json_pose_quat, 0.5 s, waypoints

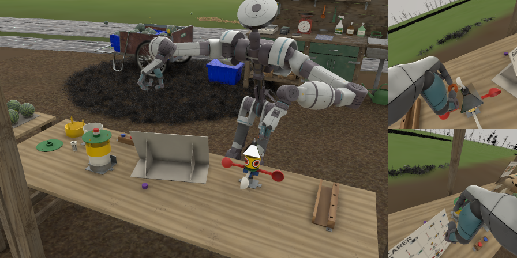R 829 -216 453, 21 30 -93, 82 -57 0, 20, tips 24 30 133, 25 87 135, 8 54 93. L 679 376 291, 4 -24 -97, -98 -20 1, 10, tips 25 -35 134, 26 -77 136, 9 -54 84. Base. Camera 2095 960 1085, -73 -52 -45, -58 81 1
{"right": {"position": [0.829, -0.216, 0.453], "rotation": [0.087, -0.871, -0.454, -0.167], "gripper": 0.020, "thumb": [0.024, 0.030, 0.133], "index": [0.025, 0.087, 0.135], "middle": [0.008, 0.054, 0.093]}, "left": {"position": [0.679, 0.376, 0.291], "rotation": [0.083, 0.768, -0.628, 0.091], "gripper": 0.010, "thumb": [0.025, -0.035, 0.134], "index": [0.026, -0.077, 0.136], "middle": [0.009, -0.054, 0.084]}, "base": [0.000, 0.000, 0.000]}

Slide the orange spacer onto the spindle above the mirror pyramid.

{"right": {"rotation": [0.086, -0.871, -0.454, -0.166], "gripper": 0.021, "middle": [0.008, 0.054, 0.092]}, "left": {"position": [0.684, 0.354, 0.291], "rotation": [0.094, 0.771, -0.628, 0.045], "gripper": 0.000, "thumb": [0.025, -0.038, 0.133], "index": [0.027, -0.075, 0.135], "middle": [0.009, -0.054, 0.085]}}
